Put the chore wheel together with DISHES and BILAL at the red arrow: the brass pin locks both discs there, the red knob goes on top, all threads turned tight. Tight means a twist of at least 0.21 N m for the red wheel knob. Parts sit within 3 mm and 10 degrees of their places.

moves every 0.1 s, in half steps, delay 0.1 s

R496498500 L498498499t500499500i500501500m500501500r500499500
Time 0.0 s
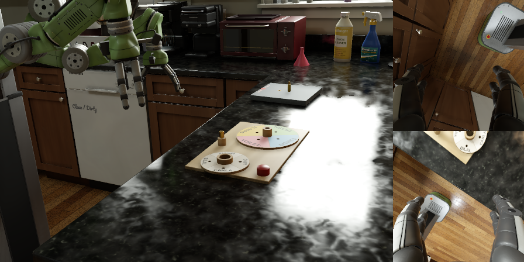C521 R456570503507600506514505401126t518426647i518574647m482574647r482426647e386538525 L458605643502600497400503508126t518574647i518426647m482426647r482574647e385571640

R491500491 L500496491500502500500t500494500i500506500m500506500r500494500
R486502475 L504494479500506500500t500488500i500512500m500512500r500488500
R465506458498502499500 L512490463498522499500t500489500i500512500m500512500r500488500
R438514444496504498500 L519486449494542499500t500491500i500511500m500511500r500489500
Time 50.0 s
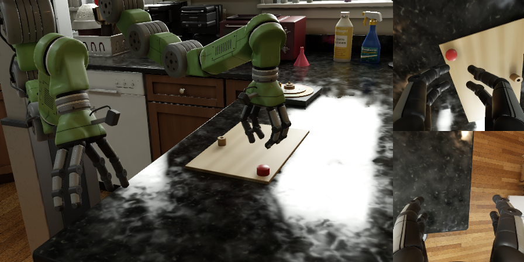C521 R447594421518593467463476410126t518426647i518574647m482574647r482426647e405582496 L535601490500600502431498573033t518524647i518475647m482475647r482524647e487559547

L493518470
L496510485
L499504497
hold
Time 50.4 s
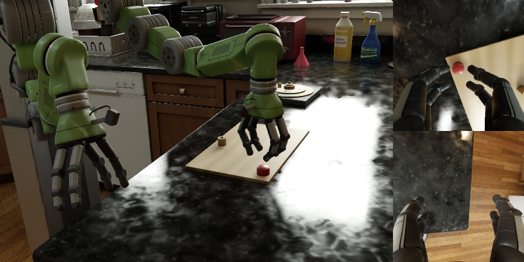C521 R447593421518593467463476410126t518426647i518574647m482574647r482426647e405582496 L533605483500600501431499573033t518524647i518475647m482475647r482524647e486555543

hold
hold
hold
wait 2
L501500507
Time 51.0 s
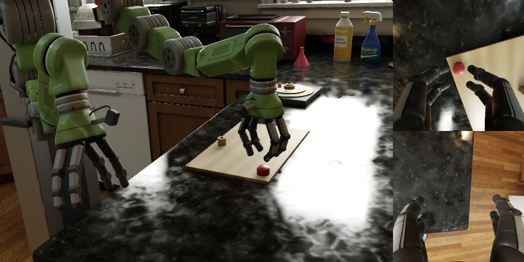C521 R447593421518593467463476410126t518426647i518574647m482574647r482426647e405582496 L533605483500600501431500573033t518524647i518475647m482475647r482524647e486556543

hold
L499498506
hold
hold
L497514505
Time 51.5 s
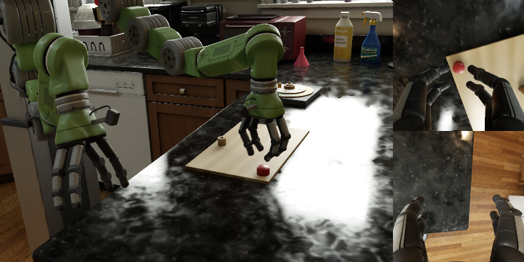C521 R447593421518593467463476410126t518426647i518574647m482574647r482426647e405582496 L534605484500600500431500573033t518524647i518475647m482475647r482524647e486556543

L497532505499500502500
L497544505
L498544504
L498534504
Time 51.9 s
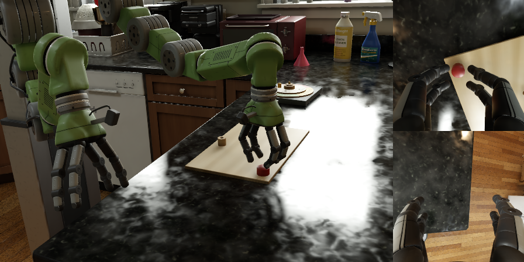C521 R447593421518593467463476410126t518426647i518574647m482574647r482426647e405582496 L534611484499600500431499573033t518524647i518475647m482475647r482524647e486558544

L498518504
L498506504
hold
hold
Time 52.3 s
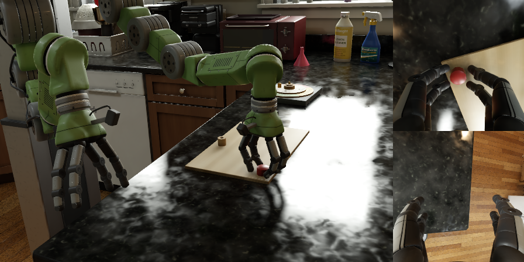C521 R447593421518593467463476410126t518426647i518574647m482574647r482426647e405582496 L534616484500600500431500573033t518524647i518475647m482475647r482524647e485559544

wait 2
Lt500495500i500505500m500505500r500495500
hold
Lt500495500i500505500m500505500r500495500
Lt500495500i500505500m500505500r500495500
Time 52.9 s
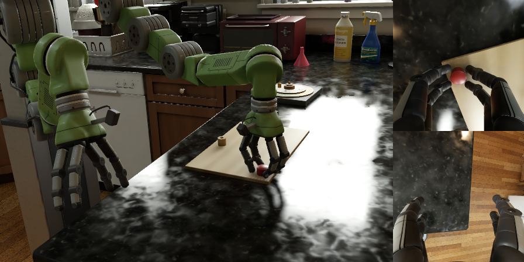C521 R447593421518593467463476410126t518426647i518574647m482574647r482426647e405582496 L534616484500600500431500573025t518520647i518479647m482479647r482520647e485559544

Lt500495500i500505500m500505500r500495500
Lt500495500i500505500m500505500r500495500
Lt500495500i500505500m500505500r500495500
Lt500495500i500505500m500505500r500495500
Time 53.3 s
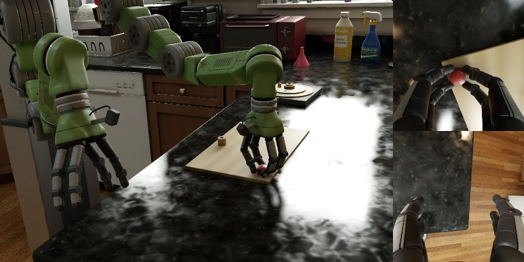C521 R447593421518593467463476410126t518426647i518574647m482574647r482426647e405582496 L534616484500600500431500573012t518514647i518485647m482485647r482514647e485559544

Lt500499499i500502499m500502499r500498499
Lt500495498i500508497m500508497r500493497
Lt500490495i500514493m500514493r500486493
Lt500487494i500517492m500517492r500483492
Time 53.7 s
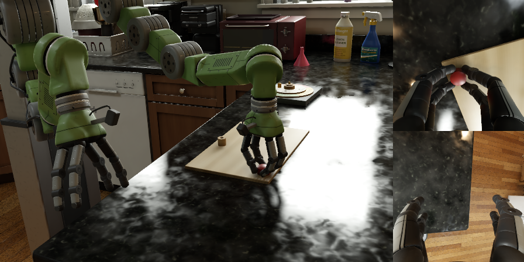C521 R447593421518593467463476410126t518426647i518574647m482574647r482426647e405582496 L534616484500600500431500573009t518512646i518487646m482488646r482512646e485559544

L498488504t500490496i500513495m500513495r500488495
L498470504t500493497i500510496m500509497r500491497
L502448514500498500500m500509496r500491496
L507426535500496500500r500491496
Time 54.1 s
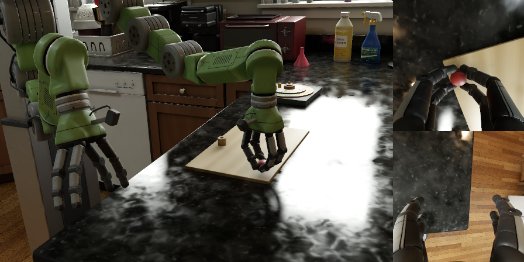C521 R447594421518593467463476410126t518426647i518574647m482574647r482426647e405582496 L534611485500600500431500572004t519510645i518489645m482490645r482510645e486559544

L516426562500492500500i500510496m500509496r500490496
L525444589500488500500t499493497i500512495m500511496r500488495
L528468608502482501500t499492496i500514494m500513494r500486494
L531482616502474501500t499491496i500514493r500485493
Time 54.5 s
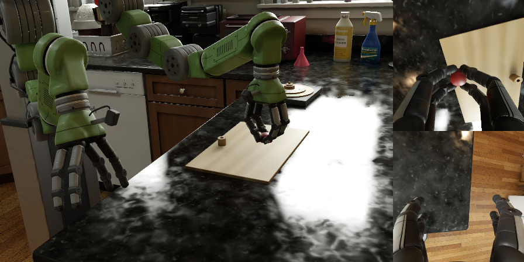C521 R447593421518593467463476410126t518426647i518574647m482574647r482426647e405582496 L539599501501600499425501566004t519510645i518490645m482490645r482510645e488564553

L533492617502470501500m500513494
L533498617504466502500
L531500616503462504500
L533500617502460501500
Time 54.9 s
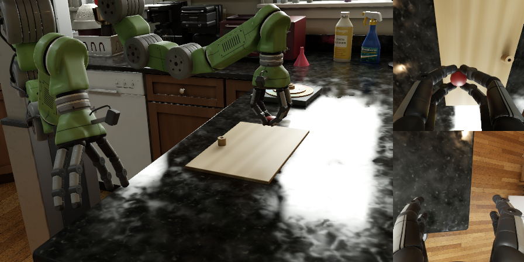C521 R447593421518593467463476410126t518426647i518574647m482574647r482426647e405582495 L545598522500600499413501549003t519509645i518490645m482491645r482510645e488564564

L533500617502462501500
L533500617502462501500
L533498617502462501500
L534498615502462501500
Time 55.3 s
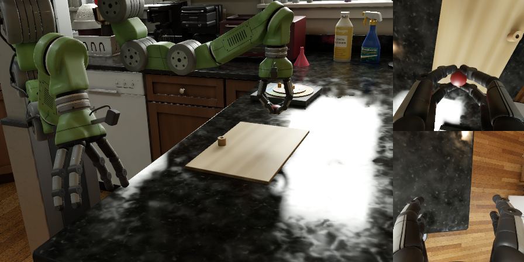C521 R447593421518593467463476410126t518426647i518574647m482574647r482426647e405582495 L552598547500600499403500522003t519509645i518490645m482491645r482510645e488564578

L532500615502462501500
L532500615502462501500
L532500615501462498500t499495498i500508497m500508497r500491496
L532498615501462498500
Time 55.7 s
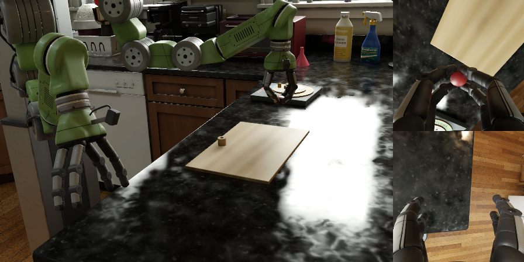C521 R447593421518593467463476410126t518426647i518574647m482574647r482426647e405582495 L560598571499600499400499494003t519509645i518490645m482491645r482510645e490563589

L531498612502462501500
L533498613502462501500
L531498612501464498500t499494497i500511495m500510495r500489495
L531498612501464498500t499492496i500513494m500512494r500487494
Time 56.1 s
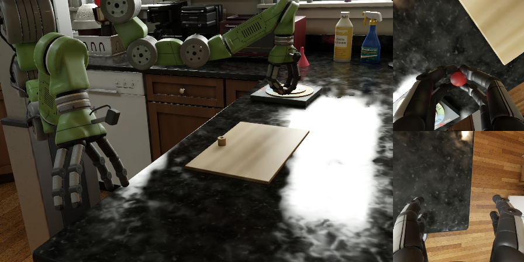C521 R447593421518593467463476410126t518426647i518574647m482574647r482426647e405582495 L567598595499600499406499466004t519510645i518489645m482490645r482510645e495563599

L530498614501464498500t499491496i500514494m500513494r500485493
L532498615501464498500
L531498612501468498500
L531498612501474498500
